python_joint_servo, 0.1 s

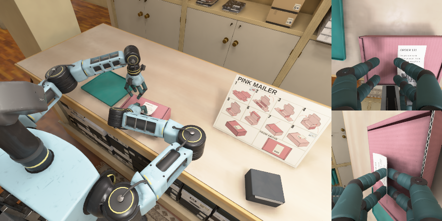R joints 89 24 -96 121 -143 92 98, 494 -18 1005, 76 1 -65, -65 0 -76, 0, tips 19 -6 130, 19 6 130, -19 5 130, -19 -6 130. L joints 96 11 -82 61 -90 102 -40, 556 49 1053, -1 1 -100, 0 -100 -1, 23, tips 18 20 131, 19 -20 131, -19 -20 131, -19 21 131. Torso joints 693. Base. Camera 9 -379 1701, 60 28 -75, 45 -89 2
right.servo_j([1.551, 0.421, -1.672, 2.111, -2.503, 1.604, 1.712])
right.gripper.move(0.000)
right.move_thumb(0.019, -0.006, 0.130)
right.move_index(0.019, 0.006, 0.130)
right.move_middle(-0.019, 0.005, 0.130)
right.move_ring(-0.019, -0.006, 0.130)
left.servo_j([1.671, 0.188, -1.423, 1.061, -1.567, 1.773, -0.692])
left.gripper.move(0.023)
left.move_thumb(0.018, 0.020, 0.131)
left.move_index(0.019, -0.020, 0.131)
left.move_middle(-0.019, -0.020, 0.131)
left.move_ring(-0.019, 0.021, 0.131)
torso.move(0.693)
base.move(0.000, 0.000, 0.000)

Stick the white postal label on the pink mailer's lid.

right.servo_j([1.545, 0.424, -1.666, 2.102, -2.484, 1.595, 1.703])
right.move_thumb(0.019, 0.005, 0.125)
right.move_index(0.019, -0.009, 0.123)
right.move_middle(-0.019, -0.009, 0.122)
right.move_ring(-0.019, 0.012, 0.119)
left.servo_j([1.655, 0.075, -1.438, 0.971, -1.582, 1.736, -0.672])
left.gripper.move(0.024)
left.move_ring(-0.019, 0.020, 0.131)
